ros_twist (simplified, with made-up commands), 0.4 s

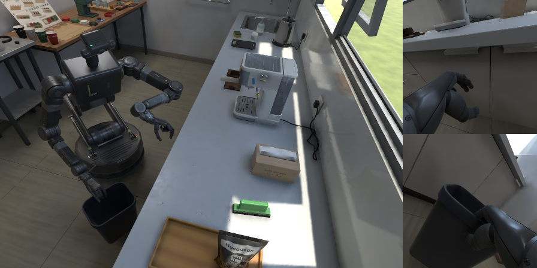R 515 -252 324, 46 8 -89, 87 15 46, 0, tips 16 36 123, 22 53 124, 2 50 125, -12 50 121, -28 86 110. L 615 152 666, 48 -8 -87, -40 -91 -14, 45, tips 14 -17 124, 24 -77 125, 6 -77 125, -10 -40 67, -21 -39 60. Base. Camera 1414 -351 1583, -52 51 -68, 66 75 7

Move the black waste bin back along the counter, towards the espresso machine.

right_twist: {linear: {x: 0.001, y: 0.000, z: -0.001}, angular: {x: 0.00, y: 0.00, z: 0.00}}
right_gripper: {position: 0.000}
right_thumb: {thumb_x: -0.003, thumb_y: 0.000, thumb_z: -0.002}
right_index: {index_x: 0.000, index_y: 0.000, index_z: 0.000}
right_middle: {middle_x: 0.000, middle_y: 0.000, middle_z: 0.000}
right_ring: {ring_x: 0.000, ring_y: 0.000, ring_z: 0.000}
right_little: {little_x: 0.000, little_y: 0.000, little_z: 0.000}
left_twist: {linear: {x: 0.001, y: -0.001, z: 0.000}, angular: {x: 0.00, y: 0.00, z: 0.00}}
left_gripper: {position: 0.046}
left_thumb: {thumb_x: 0.000, thumb_y: 0.000, thumb_z: 0.000}
left_index: {index_x: 0.000, index_y: 0.000, index_z: 0.000}
left_middle: {middle_x: 0.000, middle_y: 0.000, middle_z: 0.000}
left_ring: {ring_x: 0.000, ring_y: 0.000, ring_z: 0.000}
left_little: {little_x: 0.000, little_y: 0.000, little_z: 0.000}
cmd_vel: {linear: {x: -0.051, y: 0.072}, angular: {z: 0.000}}
